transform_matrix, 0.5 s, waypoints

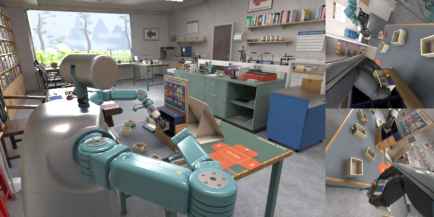R 449 -179 131, 28 -19 -94, 57 82 0, 48, tips 15 15 124, 21 78 125, 4 78 125. L 528 299 148, 45 -1 -89, 2 100 0, 48, tips 15 -14 124, 21 -77 125, 4 -77 125. Base. Camera 9 -743 628, 44 85 -30, 88 -47 -3
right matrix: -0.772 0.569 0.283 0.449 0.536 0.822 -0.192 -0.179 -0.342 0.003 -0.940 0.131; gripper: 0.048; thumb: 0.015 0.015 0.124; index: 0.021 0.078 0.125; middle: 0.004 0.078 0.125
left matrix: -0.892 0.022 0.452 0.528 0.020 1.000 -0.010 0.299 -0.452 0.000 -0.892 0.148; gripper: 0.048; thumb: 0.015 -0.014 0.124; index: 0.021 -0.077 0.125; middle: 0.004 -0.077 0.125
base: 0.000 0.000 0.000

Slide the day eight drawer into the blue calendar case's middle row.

right matrix: -0.772 0.569 0.283 0.450 0.536 0.822 -0.192 -0.179 -0.341 0.003 -0.940 0.131; gripper: 0.034; thumb: 0.017 0.035 0.121; index: 0.021 0.065 0.123; middle: 0.004 0.070 0.124
left matrix: -0.898 -0.001 0.440 0.548 -0.002 1.000 -0.002 0.295 -0.440 -0.002 -0.898 0.150; gripper: 0.033; thumb: 0.016 -0.033 0.121; index: 0.021 -0.065 0.123; middle: 0.004 -0.069 0.123
